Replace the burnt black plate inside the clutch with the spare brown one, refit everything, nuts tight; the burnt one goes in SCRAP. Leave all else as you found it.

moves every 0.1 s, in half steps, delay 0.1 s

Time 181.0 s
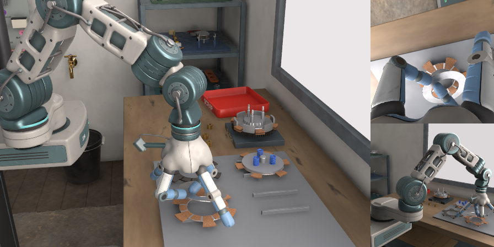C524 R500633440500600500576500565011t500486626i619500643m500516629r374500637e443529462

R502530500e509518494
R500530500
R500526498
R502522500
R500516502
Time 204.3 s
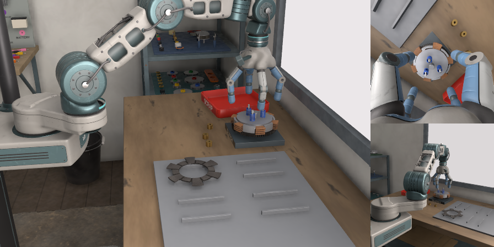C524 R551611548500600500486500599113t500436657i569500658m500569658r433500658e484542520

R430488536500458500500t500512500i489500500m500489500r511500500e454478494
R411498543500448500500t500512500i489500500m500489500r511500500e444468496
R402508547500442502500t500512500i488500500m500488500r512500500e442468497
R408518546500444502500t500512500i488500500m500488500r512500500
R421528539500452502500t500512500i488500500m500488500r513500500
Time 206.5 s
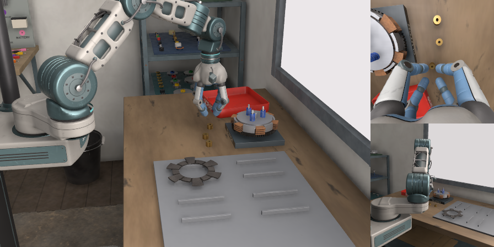C524 R518629564500600500427500569031t500475657i525500657m500525657r476500657e466536522

R500538500
R500536500e507524505
R500532500e505522503
R500524498e505512503
R500518500
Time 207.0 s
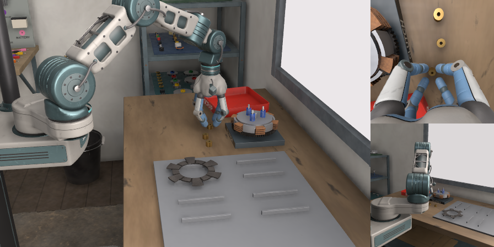C524 R518639564500600500427500569031t500475657i525500657m500525657r476500657e468541524

hold
hold
hold
Rt500511500i489500500m500489500r511500500
hold
Rt500501500i498500500m500498500r502500500
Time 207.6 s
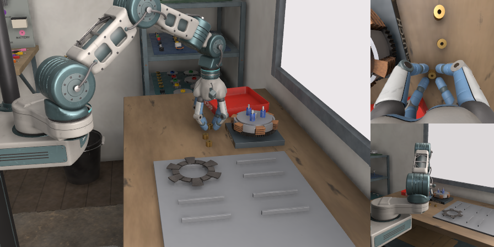C524 R518641564500600500427500569027t500477657i523500657m500523657r477500657e469542524

Rt500503498i493500497m500493497r507500497
Rt500507496i487500493m500487493r513500493
Rt500511495i483500491m500483491r517500491
Rr516500491
Rr516500491
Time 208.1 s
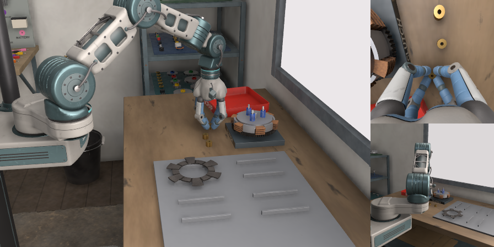C524 R518641564500600500427500569014t500483656i516500657m500516656r484500657e469542524

R500490500i484500491
R500470500r516500491
R500448500
R500432500
R505424497500496502500
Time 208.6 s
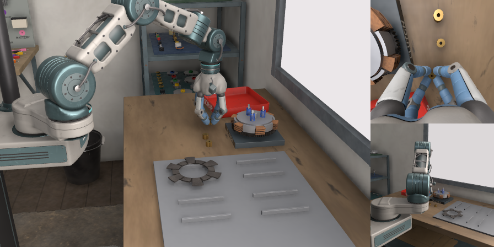C524 R518635564500600500427500569013t500484656i516500656m500516656r484500657e467539523

R516420488500490502500
R533422474498478500500
R555430461500464500500
R574448448500452500500
R590468436500444500500
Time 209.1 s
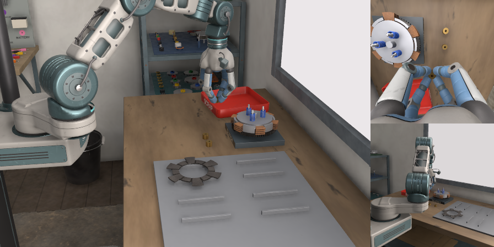C524 R525615559500600500417500556013t500484656i516500656m500516656r484500657e467533519

R590486436498444500500e551534488
R581498441500448500500e553538488
R564508455500458500500
R542510470500470498500
R521508485500484498500
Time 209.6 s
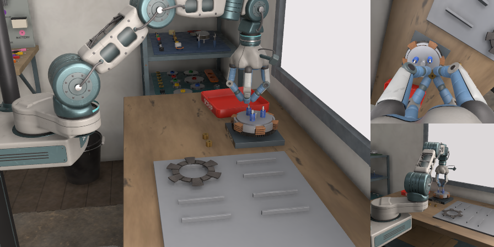C524 R546611544499600500401499513013t500484656i516500656m500516656r484500657e480541515

R509504494
hold
hold
hold
hold
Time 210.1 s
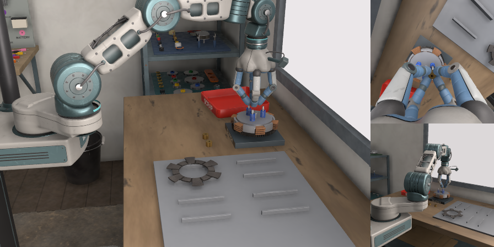C524 R549612542500600500400500505013t500484656i516500656m500516656r484500657e482542515

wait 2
R498508498
R498516498
R498522498
R500522500
R500518500
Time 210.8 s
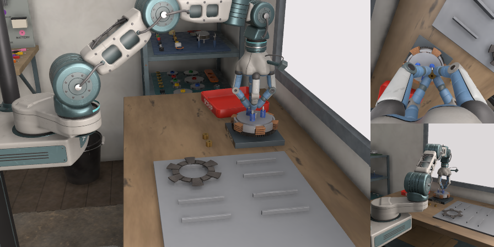C524 R549615542500600500400500506013t500484656i516500656m500516656r484500657e482543515

R500512500500502500500
R500506500500516500500
R500502500500536500500
R500500500500572500500
R500500500500602500500
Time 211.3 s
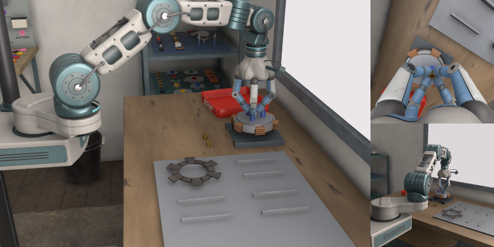C524 R549618542500600500402500518013t500484656i516500656m500516656r484500657e483543515

R500500500500616500500e500500500
R500500500500618500500
R500500500500618500500
R500500500500618500500
R500500500500618500500
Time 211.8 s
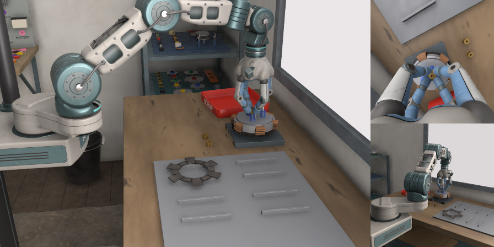C524 R549618542500600500464500593013t500484656i516500656m500516656r484500656e482542516

R500500498500618500500e500498500
R500500500500620500500
R500500500500620500500
R500500500500618502500
R500500498500618500500
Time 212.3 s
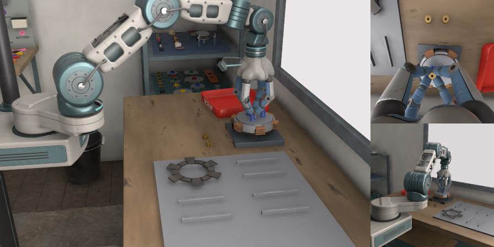C524 R549618542500600499566500575013t500484656i516500656m500516656r484500657e482540517

R498500498500618500500e498494500
R498500498500620500500
R500500500500620500500
R500500500500618500500e500498500
R498500500500618500500
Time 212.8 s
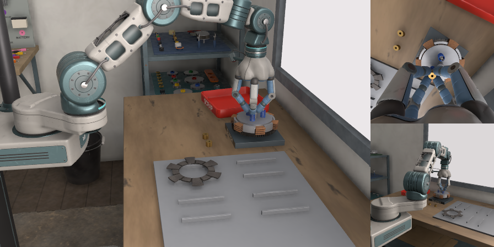C524 R549618542500600500597500475013t500484656i516500656m500516656r484500656e483539518

R498500498500618500500
R500500500500620500500
R500500500500620498500
R498500500500618498500
R498500498500618500500e500496502
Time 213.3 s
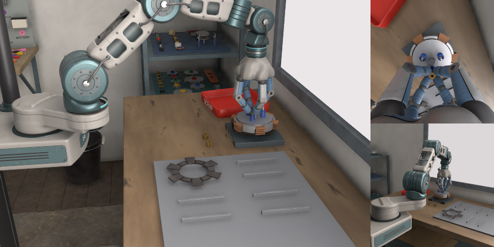C524 R549618542500600500522500403013t500484656i516500656m500516656r484500656e483537519

R500500500500618500500
R500500500500612500500
R500500500500580500500
R500500500500546500500
R500500500500528500500
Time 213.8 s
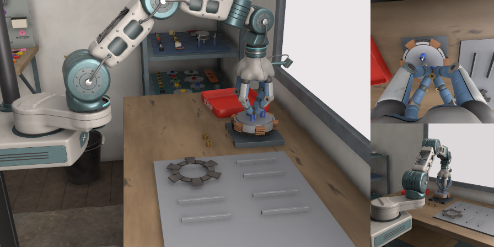C524 R549619542500600500432500427013t500484656i516500656m500516656r484500656e483535520

R500500500500524500500
R500500500498524500500
R498500500498524500500
R500500500500524500500
R500500498500522500500
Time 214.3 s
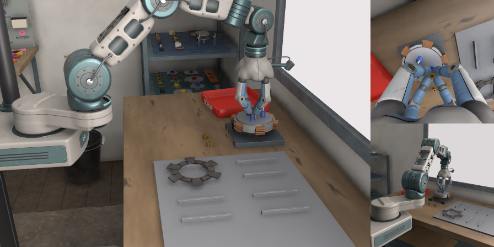C524 R549619542500600499416500446013t500484656i516500656m500516656r484500656e483535521

R502500498500522500500e502494508
R500500500500522500500e498480525
R498500500500514500500
hold
hold
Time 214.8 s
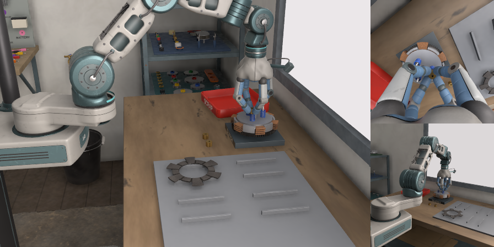C524 R549619542500600500407500462013t500484656i516500656m500516656r484500656e482532524

R500500500500496500500t500507497i489500495m500489495r511500495
R500498500500486500500t500502499i497500498m500497498r503500498
R500496500500446500500t500499500i501500500m500501500r499500500
R500496500500404500500t500497500i503500500m500503500r497500500
R500494498500384500500t500497500i503500500m500503500r497500500
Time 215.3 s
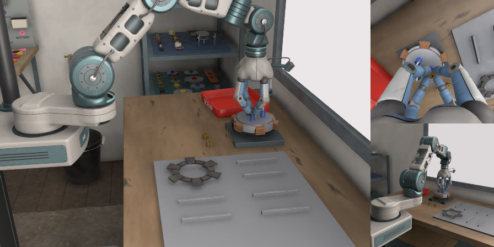C524 R549618542500600500415500447016t500483657i517500657m500517657r483500657e482532524

R498494500500380500500
R500498500500378500500i502500500r498500500
R500500500500378500500t500499500m500501500
R500500500500378500500t500498500i502500500m500502500r498500500
R500498500500380500500t500498501
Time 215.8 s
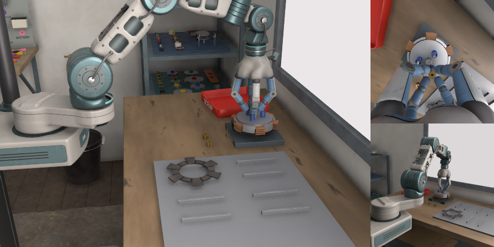C524 R549618542500600500509500400022t500480657i521500657m500520657r479500657e482533522

R500500500500380500500t500498501i502500501m500502501
R500500500500378502500r499500501
R500500498500380502500e503514487
R500500500500380500500
R500500500500380500500
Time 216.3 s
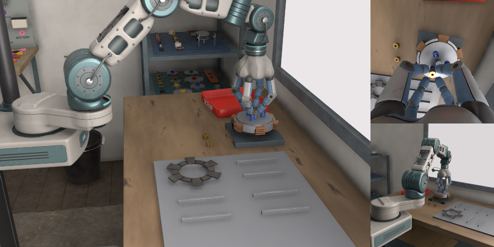C524 R549617542500600500593500464026t500477657i523500658m500523658r477500657e482535520

R500500502500378500500
R500500500500378500500
R500500498500380500500
R500500500500380500500
R500500500500380500500
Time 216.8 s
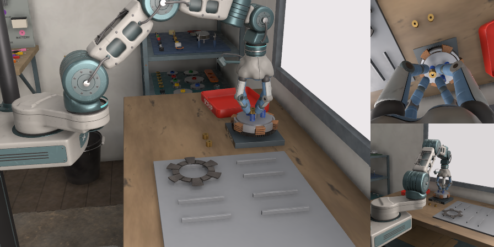C524 R549617542500600500574500568027t500477657i523500658m500523658r477500658e482536518

R500500500500380500500e501512494
R500500500500380500500
R500500500500380500500
R500500500500378500500
R500502500500378500500
